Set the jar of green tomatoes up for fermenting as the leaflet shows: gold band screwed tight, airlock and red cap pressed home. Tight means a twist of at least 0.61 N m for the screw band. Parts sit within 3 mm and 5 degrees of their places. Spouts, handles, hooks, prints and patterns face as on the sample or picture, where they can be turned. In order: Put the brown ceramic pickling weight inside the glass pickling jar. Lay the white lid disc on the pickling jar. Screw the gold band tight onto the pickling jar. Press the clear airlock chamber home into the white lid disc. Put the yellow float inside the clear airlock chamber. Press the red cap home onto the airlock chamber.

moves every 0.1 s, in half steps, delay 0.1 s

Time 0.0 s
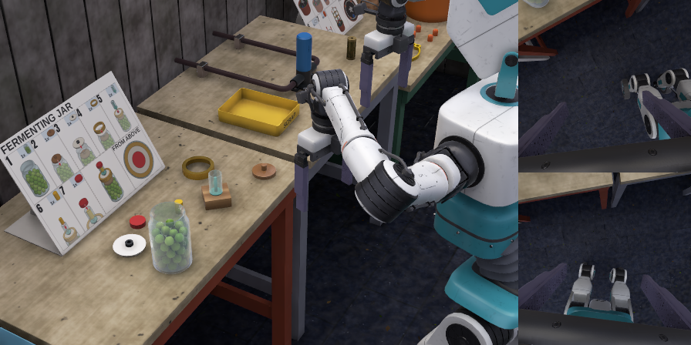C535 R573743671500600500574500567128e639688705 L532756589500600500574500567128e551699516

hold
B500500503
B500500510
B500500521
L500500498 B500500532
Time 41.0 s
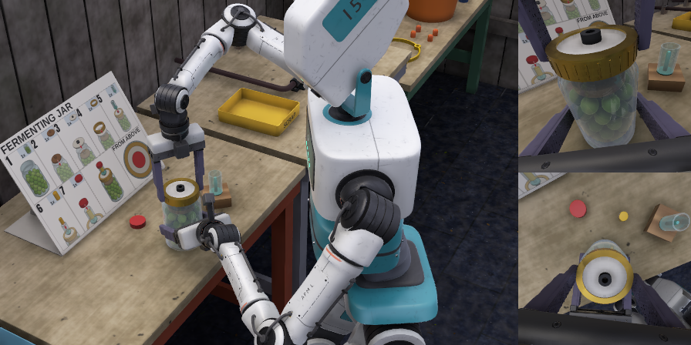C535 R448791638500600500595500532090e484708701 L446816641455545577587500550097e507795520

R498502502500540500500
R498502502500534500500
R498502502500534500500
R498504502500534500500
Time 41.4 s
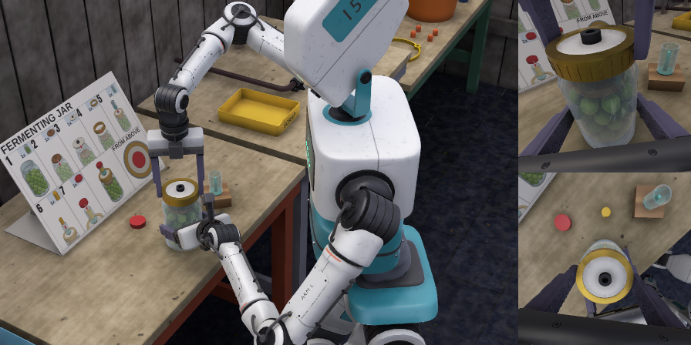C535 R448791638500600500600500502090e485708701 L446816641455545577587500550097e507795520

R498504502500532500500e502490496
R500504502500518500500
R500504502500506500500
hold
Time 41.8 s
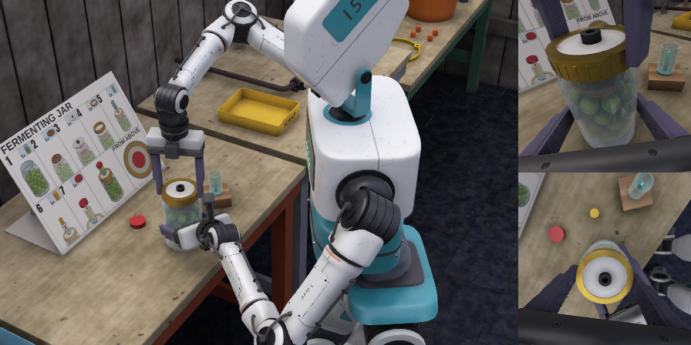C535 R448791638500600500599500483090e485706701 L446816641455545577587500550097e507795520

hold
R498502502500498500513
hold
hold
hold
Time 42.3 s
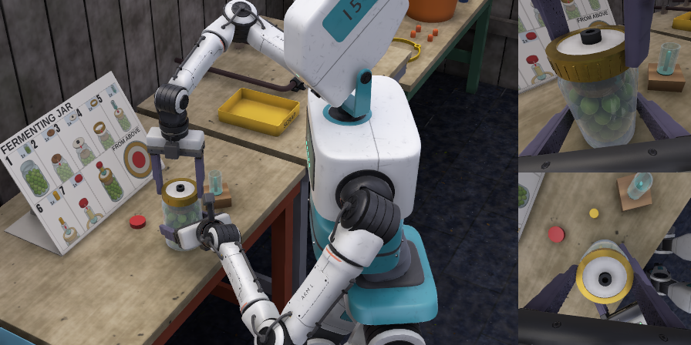C535 R448792638500600500599500483102e485706701 L446816641455545577586500550097e507795520

hold
R502500500
R502500500500486500500
R500500500500462500500
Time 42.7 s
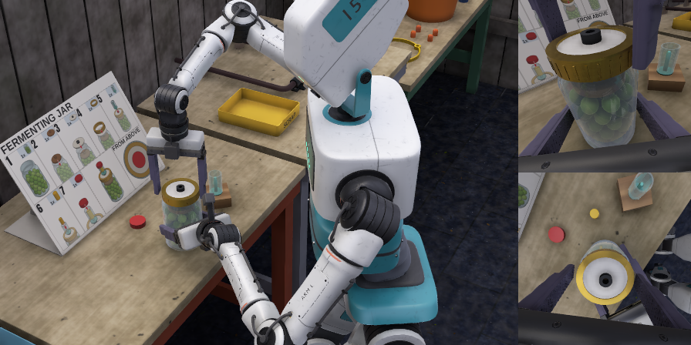C535 R448792638500600500599500488103e485707701 L446816641455545577586500550097e507795520

R500500500500438500500
R500500500500418500500
R500500500500406500500e498510504
R500498500500402500500
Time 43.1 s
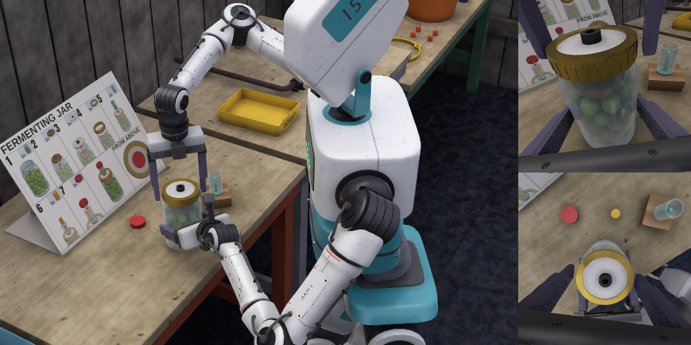C535 R448792638500600500589500545103e484709702 L446816641455545577586500550097e507795520

R500498500500402500500
R500500502500404500500e498512504
R500500500500412500500
R500500500500428500500
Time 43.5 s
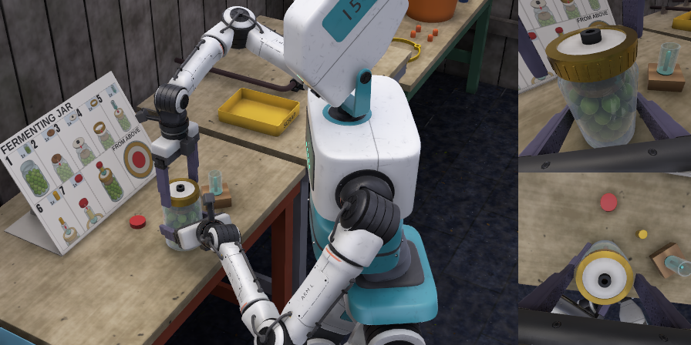C535 R448791638500600500537500593103e484712703 L446816641455545577586500550097e507795520

R500500500500452500500
hold
R500500500500496500500
hold
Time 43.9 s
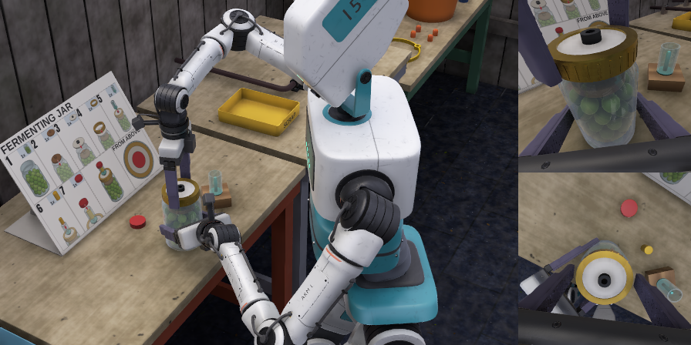C535 R448791638500600500516500599103e484713703 L446816641455545577586500550097e507795520

hold
R500500500500502500479
hold
R500500500500500500500
hold
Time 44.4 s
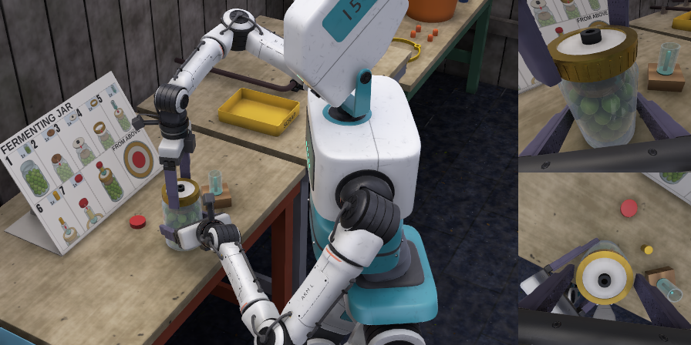C535 R448791638500600500517500599103e484713703 L446816640455545577586500550097e507795520

hold
hold
hold
hold
R500500500500508500500
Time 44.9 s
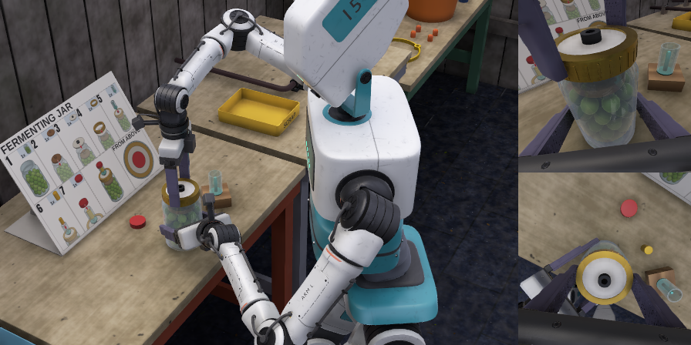C535 R448791638500600500517500599090e484713703 L446816640455545577586500550097e507795520

R500500500500520500500
R500502500500530500500e502492498
R500502500500534500500
R500502500500534500500
